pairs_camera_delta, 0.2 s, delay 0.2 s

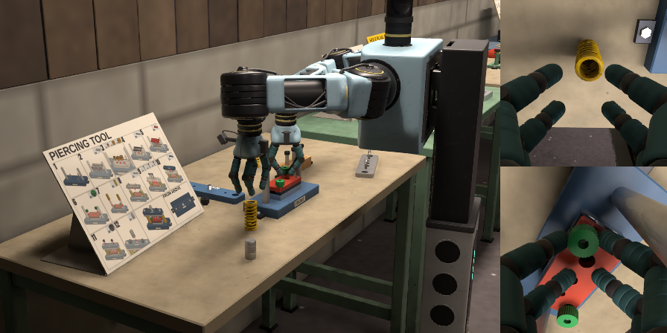R 100 9 1896, 1 95 30, 100 -1 1, 21, tips 19 -19 131, 19 19 131, -19 15 129, -19 -15 129. L 1 49 1662, 2 95 30, 52 -26 81, 33, tips 19 25 131, 19 -25 131, -19 -25 131, -19 25 131. Base. Camera 665, -1 -95 -30

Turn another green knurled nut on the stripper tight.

R: position x=-12 y=-1 z=+3 rotation rx=+0.3 ry=+36.1 rz=+11.2 grip=-18 thumb thumb_x=+0 thumb_y=+17 thumb_z=-6 index index_x=+0 index_y=-25 index_z=-11 middle middle_x=+0 middle_y=-20 middle_z=-9 ring ring_x=+0 ring_y=+20 ring_z=-9 | L: position x=+0 y=+0 z=+0 grip=+1 thumb thumb_x=+0 thumb_y=+0 thumb_z=+0 index index_x=+0 index_y=+0 index_z=+0 middle middle_x=+0 middle_y=+0 middle_z=+0 ring ring_x=+0 ring_y=+0 ring_z=+0 | base forward=+0 left=+0 turn_left=+0.0
